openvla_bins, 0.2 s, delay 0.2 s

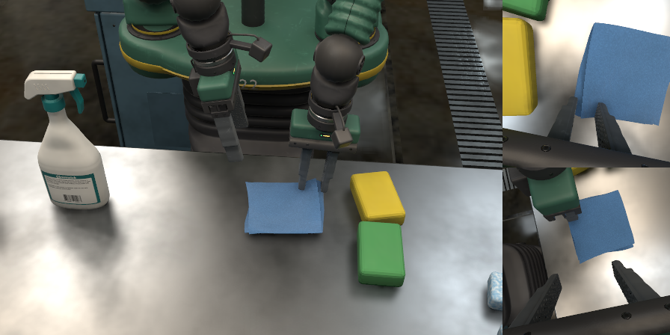R -23 -51 1041, 21 73 65, -9 68 -73, 75. L 111 26 1110, -8 72 69, -99 -11 0, 28. Base. Camera 786, -1 -73 -68

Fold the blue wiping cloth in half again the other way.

128 128 128 128 128 128 175 130 129 129 127 126 131 54 128 128 128
